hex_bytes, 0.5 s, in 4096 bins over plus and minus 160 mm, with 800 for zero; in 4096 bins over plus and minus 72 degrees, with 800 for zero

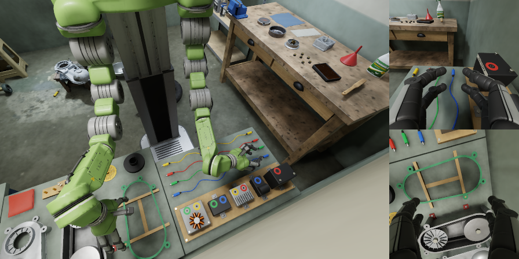R -236 670 63, 8 100 -5, 17 -6 -98, 126, tips 18 -74 147, 18 74 147, -18 74 147, -18 -74 147. L 299 724 346, 84 41 36, 40 0 -92, 30, tips 18 23 147, 18 -23 146, -18 -23 146, -18 23 146. Base. Camera 830, 2 83 56, 100 -3 0

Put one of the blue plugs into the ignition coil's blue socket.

8047FF7FF8008008000008008008008008008008008008008008008007FC7D4BE8804800802C2A800800800800800800800800800800800800800800800
